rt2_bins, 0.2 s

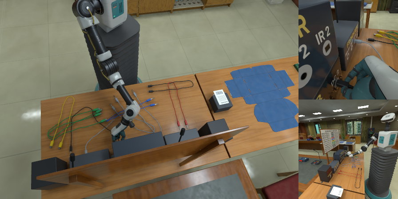R 583 -457 55, 53 -31 -79, -51 -86 0, 1, tips 15 37 123, 16 61 125, 6 45 63, -10 43 55, -22 42 50. Base. Camera 845 -591 1231, -27 37 -89, 70 71 8

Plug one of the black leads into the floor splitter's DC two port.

0 128 128 128 128 128 128 240 128 122 129 127 135 129 128 128 128 128 128 128 128 128 128 128 128 128
